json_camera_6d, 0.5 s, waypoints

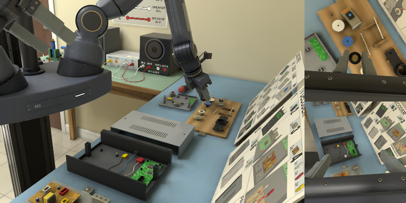R -183 -110 485, 63 51 59, 68 0 -73, 110. L 214 -21 1074, 42 71 56, 48 34 -81, 27. Base. Camera 454, 4 -92 -38
{"right": {"position": [-0.183, -0.110, 0.485], "rotation": [0.373, -0.860, 0.347, 0.683, 0.002, -0.730], "gripper": 0.110}, "left": {"position": [0.214, -0.021, 1.074], "rotation": [0.768, -0.609, 0.197, 0.480, 0.344, -0.807], "gripper": 0.027}, "base": [0.000, 0.000, 0.000]}

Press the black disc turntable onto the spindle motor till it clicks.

{"right": {"position": [-0.184, -0.111, 0.485], "rotation": [0.374, -0.860, 0.347, 0.683, 0.002, -0.730], "gripper": 0.110}, "left": {"position": [0.119, -0.040, 1.107], "rotation": [0.879, -0.449, -0.161, 0.027, 0.384, -0.923], "gripper": 0.000}, "base": [0.000, 0.000, 0.000]}
